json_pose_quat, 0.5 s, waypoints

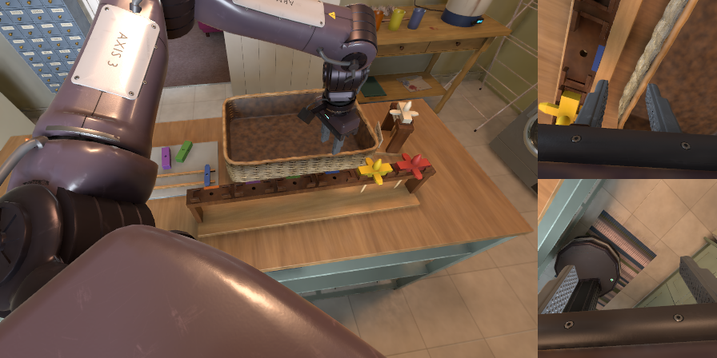R 495 -365 1175, 0 0 -100, 0 -100 0, 110. L 566 174 1089, 10 -5 -99, 46 89 0, 40. Base. Head 36 54. Camera 116 43 1542, 47 35 -81, 59 -80 0
{"right": {"position": [0.495, -0.365, 1.175], "rotation": [0.000, -1.000, 0.001, 0.001], "gripper": 0.110}, "left": {"position": [0.566, 0.174, 1.089], "rotation": [0.052, 0.238, 0.970, -0.012], "gripper": 0.040}, "base": [0.000, 0.000, 0.000], "head": [0.635, 0.946]}

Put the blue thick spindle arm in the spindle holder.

{"right": {"position": [0.496, -0.365, 1.175]}, "left": {"position": [0.505, 0.359, 1.059], "rotation": [0.010, 0.359, 0.933, 0.000]}}
